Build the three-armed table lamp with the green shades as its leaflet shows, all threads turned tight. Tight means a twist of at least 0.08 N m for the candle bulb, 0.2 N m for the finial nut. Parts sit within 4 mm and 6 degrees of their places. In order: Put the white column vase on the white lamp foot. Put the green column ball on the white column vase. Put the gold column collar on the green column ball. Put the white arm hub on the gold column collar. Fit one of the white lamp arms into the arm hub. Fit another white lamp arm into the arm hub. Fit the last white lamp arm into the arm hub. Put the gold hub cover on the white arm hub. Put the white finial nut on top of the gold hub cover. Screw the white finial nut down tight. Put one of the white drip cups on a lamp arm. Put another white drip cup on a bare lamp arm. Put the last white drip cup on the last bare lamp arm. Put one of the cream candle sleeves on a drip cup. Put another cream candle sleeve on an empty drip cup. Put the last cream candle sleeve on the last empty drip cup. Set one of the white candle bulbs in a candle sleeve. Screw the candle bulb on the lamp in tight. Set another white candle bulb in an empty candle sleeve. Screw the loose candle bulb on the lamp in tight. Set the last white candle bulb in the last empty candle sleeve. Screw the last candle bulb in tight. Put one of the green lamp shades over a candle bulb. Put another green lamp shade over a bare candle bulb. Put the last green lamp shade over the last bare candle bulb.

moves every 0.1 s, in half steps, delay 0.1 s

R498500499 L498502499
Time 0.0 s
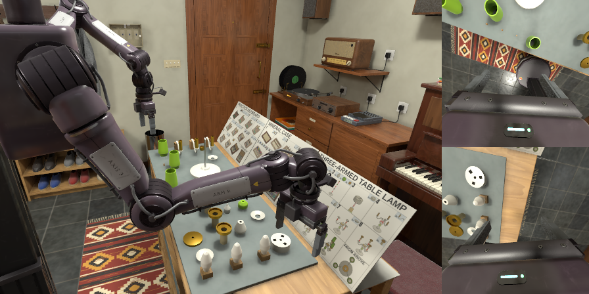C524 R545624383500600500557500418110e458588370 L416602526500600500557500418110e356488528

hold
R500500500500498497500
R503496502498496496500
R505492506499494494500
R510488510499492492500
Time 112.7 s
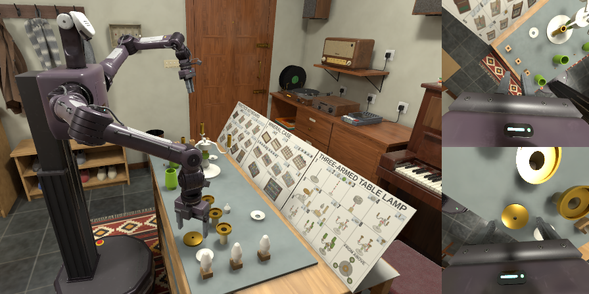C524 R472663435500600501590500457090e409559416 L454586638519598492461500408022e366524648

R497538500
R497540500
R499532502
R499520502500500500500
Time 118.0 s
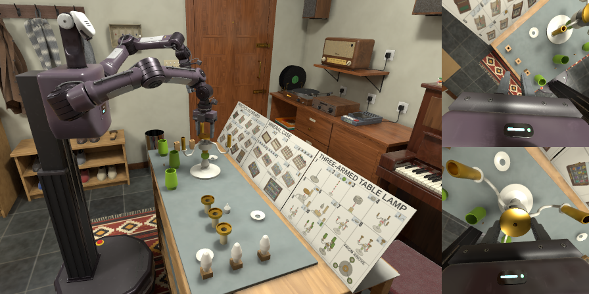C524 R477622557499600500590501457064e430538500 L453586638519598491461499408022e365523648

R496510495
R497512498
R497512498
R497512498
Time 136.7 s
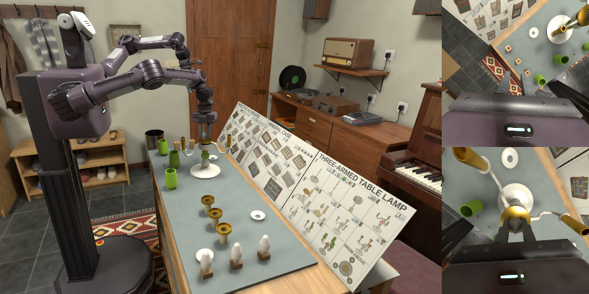C524 R477624557500600500590500456026e430539500 L453586638519598491461499408022e365523648

R497500498500604500500e497500510
R497500498500604500500e498504509
R497500498500598500510e498504509
R497500498500562500500
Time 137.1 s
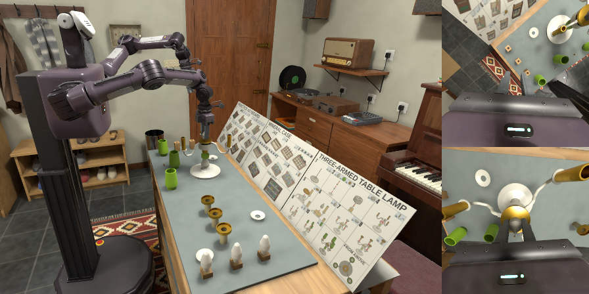C524 R477624557499600500533500405026e430539500 L453586638519598491461499408022e365523648

hold
hold
hold
hold
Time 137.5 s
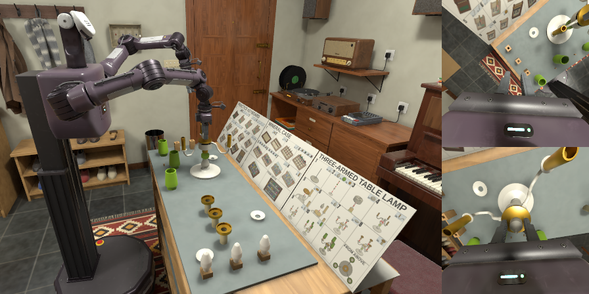C524 R477623558499600500524500403036e430540500 L453586638519598491461499408022e365523648

R496502495500494500500
R496502495500456500500
R498502496500416500500e487480513
R497500498500400500500
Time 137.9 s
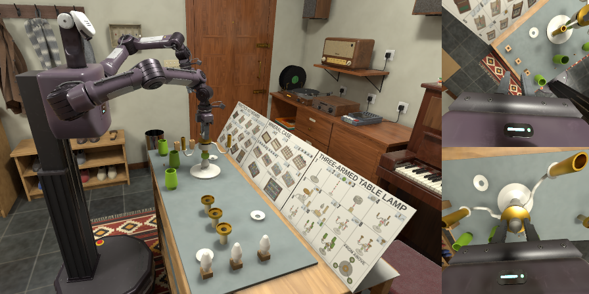C524 R477624557499600500554500416036e429537501 L454586638519598491461499408022e365523648

R495500496500398500500
R495502496501398498500e494490508
R498502496501396498500e498500506
R498502496500396500500e498504509
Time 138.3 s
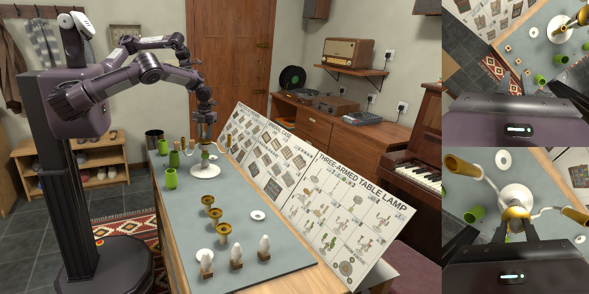C524 R477624557500600500598500480036e428534501 L453586638519598491461499408022e366523648

R498500496500398500500e498504509
R497500498500398500500e498504509
R495502496500398500500e498502509
R495502496500396500500e499504507
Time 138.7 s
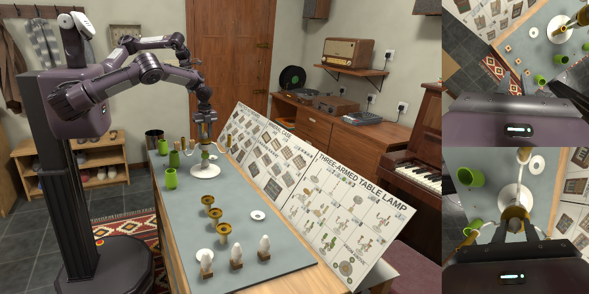C524 R477623557500600500584500555036e428534501 L453586638519598491461499408022e366523648

R498502496500396500500
R498502496502398501500e498502509
R497500498502398501500e499506507
R497500498500396500500e498504506
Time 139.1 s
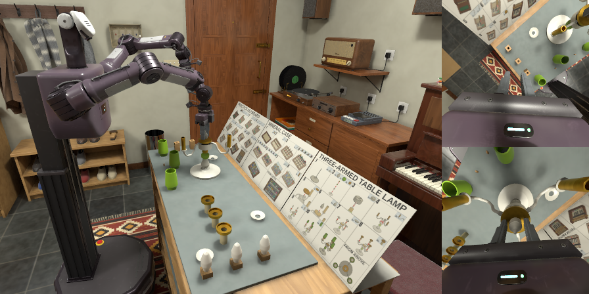C524 R477624557499600500520500598036e428534501 L453586638519598491461499408022e366523648

R495500496500396500500e498504509
R497500498500396500500e498502506
R498502496500396500500e498504506
R498502496500398500500
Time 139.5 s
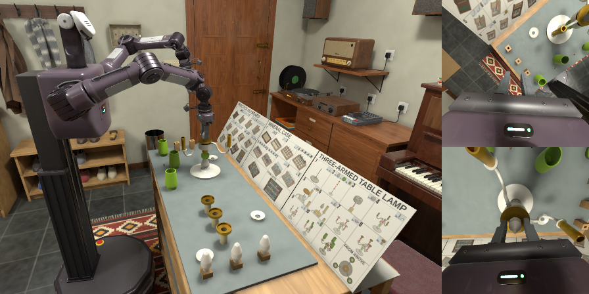C524 R477623557500600499443500582036e428534501 L453586638519598491461499408022e365523648

R497502498502398501500e498502506
R497500498502396501500e502508504
R498502496500404500500e499506504
R498502496500440500500
